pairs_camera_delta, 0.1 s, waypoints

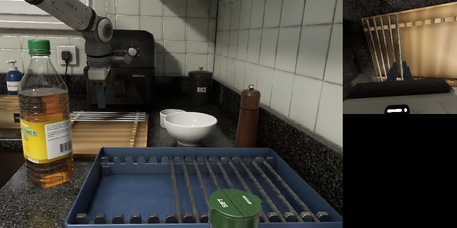R -216 -35 894, -4 90 43, 6 43 -90, 14. Base. Camera 1199, 3 -96 -26

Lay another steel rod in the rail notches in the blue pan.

position x=+0 y=+14 z=+4
